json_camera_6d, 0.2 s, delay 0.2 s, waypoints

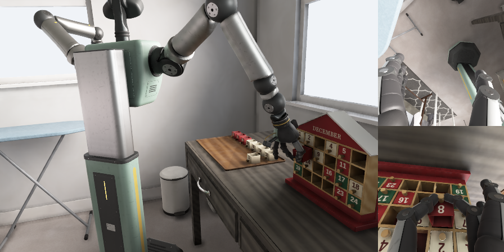R 392 117 960, 44 84 32, -40 -13 91, 7, tips 0 -13 145, 23 78 145, 0 12 146, -23 77 145. L -551 -272 1652, 5 97 24, 91 5 -41, 126, tips 0 76 145, 23 -74 147, 0 -74 147, -23 -74 147. Base. Camera 1303, -5 -97 -24
{"right": {"position": [0.392, 0.117, 0.960], "rotation": [-0.802, 0.528, -0.280, -0.403, -0.132, 0.906], "gripper": 0.007, "thumb": [0.000, -0.013, 0.145], "index": [0.023, 0.078, 0.145], "middle": [0.000, 0.012, 0.146], "ring": [-0.023, 0.077, 0.145]}, "left": {"position": [-0.551, -0.272, 1.652], "rotation": [0.405, -0.240, 0.882, 0.913, 0.049, -0.405], "gripper": 0.126, "thumb": [0.000, 0.076, 0.145], "index": [0.023, -0.074, 0.147], "middle": [0.000, -0.074, 0.147], "ring": [-0.023, -0.074, 0.147]}, "base": [0.000, 0.000, 0.000]}

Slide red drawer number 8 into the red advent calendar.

{"right": {"position": [0.400, 0.113, 0.964], "rotation": [-0.850, 0.462, -0.252, -0.353, -0.144, 0.925], "gripper": 0.000, "thumb": [0.000, -0.002, 0.139], "index": [0.023, 0.078, 0.145], "middle": [0.000, -0.003, 0.140], "ring": [-0.023, 0.078, 0.145]}, "left": {"position": [-0.552, -0.272, 1.651], "rotation": [0.405, -0.241, 0.882, 0.913, 0.049, -0.405], "gripper": 0.126, "thumb": [0.000, 0.076, 0.145], "index": [0.023, -0.074, 0.147], "middle": [0.000, -0.074, 0.147], "ring": [-0.023, -0.074, 0.147]}, "base": [0.000, 0.000, 0.000]}
